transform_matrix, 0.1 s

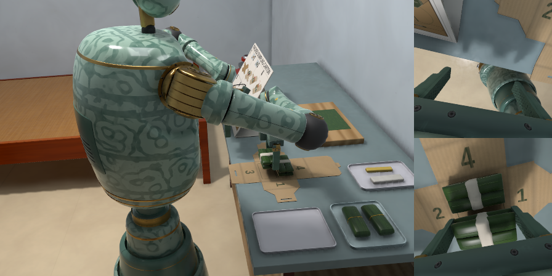R 417 -88 853, -1 -1 -100, -42 -91 1, 97. L 382 151 885, -1 -2 -100, -42 -91 2, 110. Base. Camera -337 -1071 1575, 41 79 -46, 87 -49 -6
right matrix: 0.906 -0.424 -0.014 0.417 -0.424 -0.906 -0.006 -0.088 -0.010 0.011 -1.000 0.853; gripper: 0.097
left matrix: 0.908 -0.418 -0.006 0.382 -0.418 -0.908 -0.021 0.151 0.003 0.021 -1.000 0.885; gripper: 0.110
base: 0.000 0.000 0.000

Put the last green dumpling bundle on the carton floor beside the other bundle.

right matrix: 0.906 -0.423 -0.004 0.418 -0.423 -0.906 0.000 -0.086 -0.004 0.002 -1.000 0.841; gripper: 0.094
left matrix: 0.908 -0.418 -0.006 0.381 -0.418 -0.908 -0.021 0.151 0.004 0.022 -1.000 0.885
